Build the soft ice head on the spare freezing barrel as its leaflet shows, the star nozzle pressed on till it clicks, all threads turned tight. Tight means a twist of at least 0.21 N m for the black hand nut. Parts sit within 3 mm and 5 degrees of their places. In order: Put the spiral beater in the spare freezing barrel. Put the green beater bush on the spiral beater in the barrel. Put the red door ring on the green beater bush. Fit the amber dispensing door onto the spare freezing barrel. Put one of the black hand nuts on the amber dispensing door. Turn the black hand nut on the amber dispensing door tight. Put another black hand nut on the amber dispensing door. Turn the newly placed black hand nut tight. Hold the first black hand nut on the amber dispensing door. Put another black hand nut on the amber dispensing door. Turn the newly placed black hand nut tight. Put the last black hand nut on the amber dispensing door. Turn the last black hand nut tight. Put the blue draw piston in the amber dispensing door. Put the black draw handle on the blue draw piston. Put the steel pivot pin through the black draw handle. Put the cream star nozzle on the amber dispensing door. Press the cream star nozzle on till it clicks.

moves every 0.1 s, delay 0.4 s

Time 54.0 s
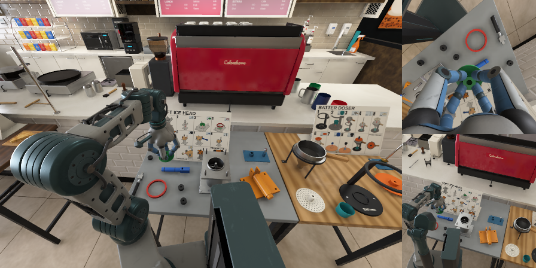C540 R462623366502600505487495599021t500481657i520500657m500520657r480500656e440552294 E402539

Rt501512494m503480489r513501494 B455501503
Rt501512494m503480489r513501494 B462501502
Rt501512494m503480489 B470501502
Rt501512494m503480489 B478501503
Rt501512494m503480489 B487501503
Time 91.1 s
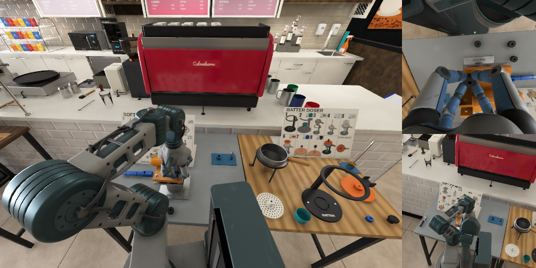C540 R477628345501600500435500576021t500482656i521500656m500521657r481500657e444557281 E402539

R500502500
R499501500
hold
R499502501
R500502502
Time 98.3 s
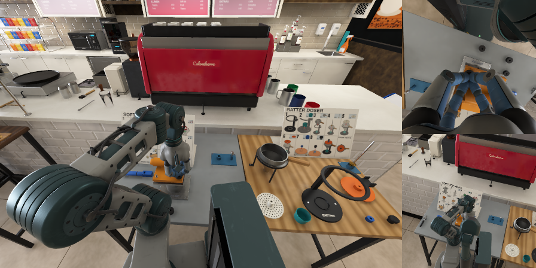C540 R477626345501600500414501551006t500488658i513500658m500512658r487500658e447558279 E402539

R500505500500554500500
R499505500500554500500
R499505500500553501500t500501500i499500500r501500500
R499505500500553501500i498500499m500499499r502500499
R499505501500553500500t500505497i493500496m500493496r508500496
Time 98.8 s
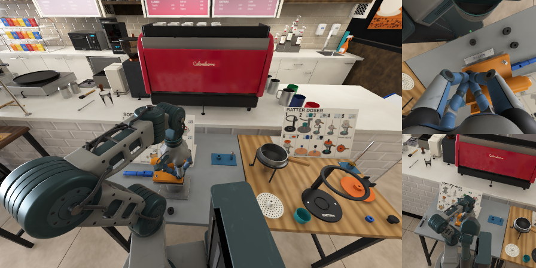C540 R477627345501600500475500597006t500487657i513500657m500513657r487500658e442557282 E402539

R499505501500553500500t500508495i487500493m500487493r514500493
R499505501500553500500t500509495i486500492m500486492r515500492
R499504500500554501500t500511494i482500490m500482490r518500490
R498504500500554501500t500513493i479500487m500479487r521500487
R498504500500553500500r521500487
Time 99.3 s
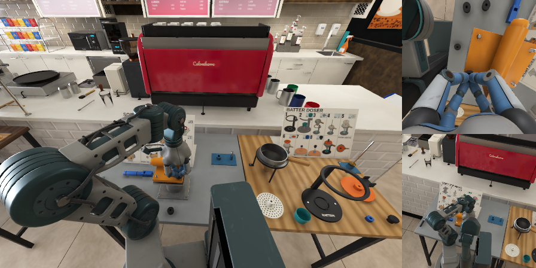C540 R477627345500600500566500575004t500489656i511500656m500511656r489500657e437555286 E402539

R499504500500553500500
R499504500500553500500i481500488m500480488r520500488
R499504500500553500500t500512493m500481488r519500488
R498504500500553500500t500511494i482500489m500481489
R498504500500553500500m500482489r518500489
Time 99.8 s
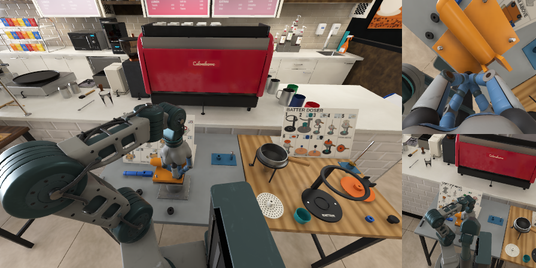C540 R477627345500600500599500488001t500490656i509500656m500510656r491500656e435553288 E402539

R499504500500554500500
R499504500500554500500
R499503500500550500500
R498498501500532500500
R498494501500508500500
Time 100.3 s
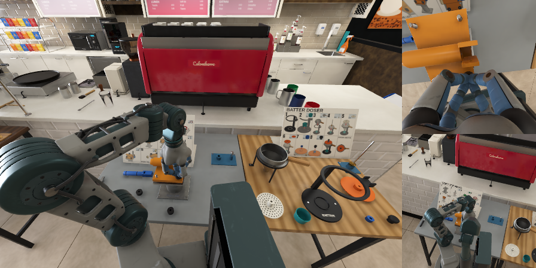C540 R477627345500600500546500411001t500490656i510500656m500510656r491500656e433553289 E402539

R500494500500480500500i483500489
R501497500501458500500
R500499500500448500500i483500490m500483490
R500500500500446500500r517500490e504502497
R500500500500446500500
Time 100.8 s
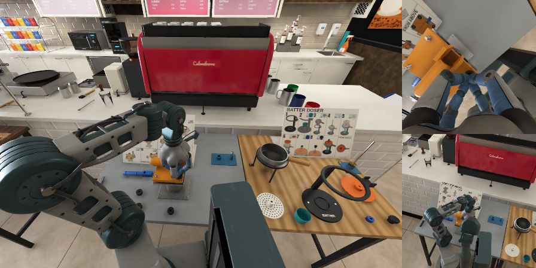C540 R477626345500600500496500400001t500490656i510500656m500510656r490500656e432552289 E402539

R501500500500446500500t500510495
R499500500500445500500t500498501i501500500m500501500r499500500
R500500500500446500500t500499500i499500499m500499499r501500499
R501500500500446500500m500499499
R500500500499446500500
